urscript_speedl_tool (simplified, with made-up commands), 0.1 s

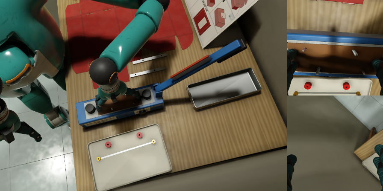R -360 544 50, -23 88 -42, 52 48 71, 126, tips 0 -75 146, 12 74 147, -12 74 147. L -126 740 252, 1 100 -1, 97 -1 25, 126, tips 0 72 146, 12 -72 147, -12 -72 147. Base. Camera 829, -4 94 34, 100 5 0

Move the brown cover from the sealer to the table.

right: speedl(in_tool([0.000, 0.000, 0.000, 0.00, 0.00, 0.00]), a=5)
right: rq_move(0)
right: set_thumb([0.000, 0.000, 0.000])
right: set_index([0.000, 0.000, 0.000])
right: set_middle([0.000, 0.000, 0.000])
left: speedl(in_tool([-0.007, -0.002, -0.035, 0.00, 0.00, 0.00]), a=5)
left: rq_move(0)
left: set_thumb([0.000, 0.000, 0.000])
left: set_index([0.000, -0.010, -0.003])
left: set_middle([0.000, -0.011, -0.002])
set_base([0.000, 0.000, 0.00])
